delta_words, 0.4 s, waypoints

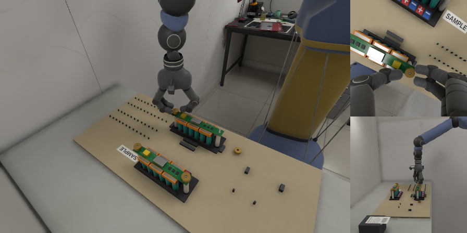R -17 424 497, 0 100 0, -98 0 18, 24, tips 0 -24 159, 15 22 160, -15 22 160. Base. Camera 529, -3 67 74, 100 5 0

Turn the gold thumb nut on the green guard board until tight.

R down 2 cw 1 close 14t500508500i500492500m500492500 B500500500
